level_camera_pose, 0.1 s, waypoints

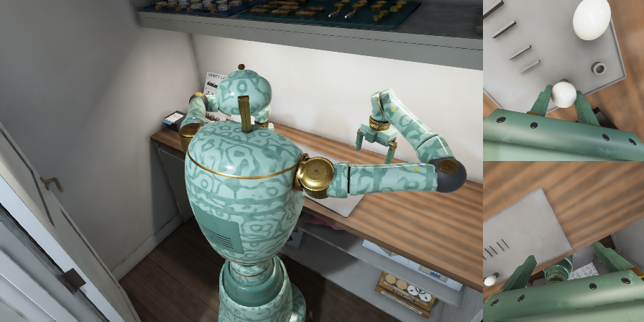R 404 685 823, -1 100 -2, 56 -1 -83, 110. L 19 879 1194, -1 100 0, -99 -1 -11, 43. Base. Camera 1772, -7 63 78, 99 10 0
R601671456499600498556499417110 L505720548499600500401499489043 B500500500

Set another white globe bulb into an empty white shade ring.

L505720549499600500401499489038 B500500501
